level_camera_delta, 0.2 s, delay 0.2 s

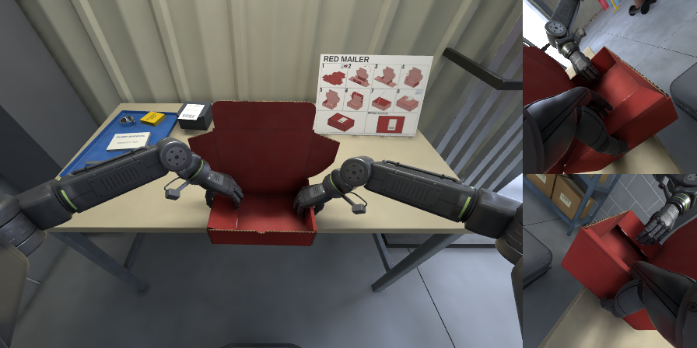R 134 542 341, 1 100 2, -100 1 0, 5, tips 13 32 103, 18 49 105, 3 50 104, -10 49 101, -23 52 92. L -102 496 342, -3 100 0, -100 -3 -1, 53, tips 12 -5 105, 17 -73 105, 3 -68 105, -10 -69 102, -23 -70 92. Base. Head 0 47. Camera 1337, 0 73 68, 100 0 0

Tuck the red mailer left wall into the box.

R500505499499500502495t501516494i499491496m501497498r500499500l500500500 L499514501501502526480t500490500i500507500m500505500r500505500l500505500 E499500
